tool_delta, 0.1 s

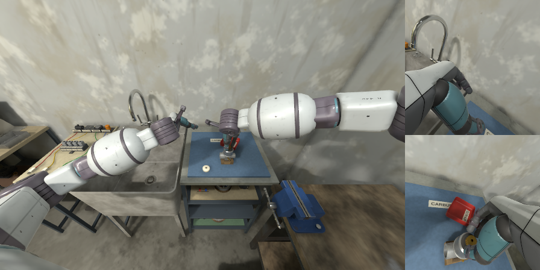R 148 513 550, -2 100 -1, 55 2 83, 29, tips 22 33 153, 34 83 154, 10 81 155. L -70 401 605, 60 57 56, 68 0 -73, 44, tips 22 -14 153, 22 -101 154, 8 -54 93. Camera 654, 0 62 78, 100 0 0

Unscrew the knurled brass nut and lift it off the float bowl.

R500500500498499552501t500500500i500501500m500502500 L500500500500500500501t500500500i500500500m500499501
